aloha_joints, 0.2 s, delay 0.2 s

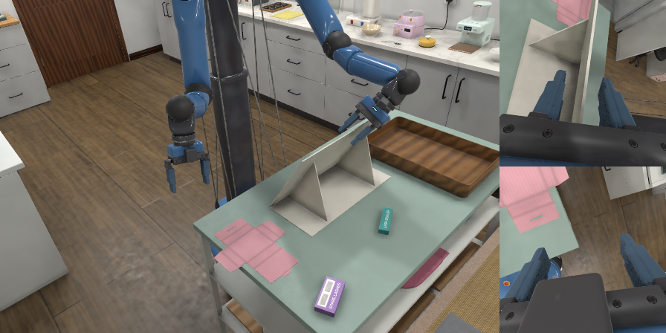R joints 33 8 108 0 -98 -33, 461 -461 194, 25 -16 -96, -2 -99 16, 94. L joints -4 42 50 48 -103 121, 613 16 247, -25 -71 -66, -87 -13 48, 44. Torso joints 845. Base. Camera 1365 -754 897, -71 39 -58, 53 84 -8
[-0.069, 0.741, 0.876, 0.845, -1.805, 2.108, 0.47, 0.572, 0.134, 1.882, 0.001, -1.719, -0.572, 1.00, 0.845, 0.000, 0.000, 0.000]

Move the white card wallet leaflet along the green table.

[-0.067, 0.742, 0.873, 0.845, -1.807, 2.106, 0.00, 0.572, 0.134, 1.882, 0.000, -1.719, -0.572, 1.00, 0.845, 0.000, 0.000, 0.000]
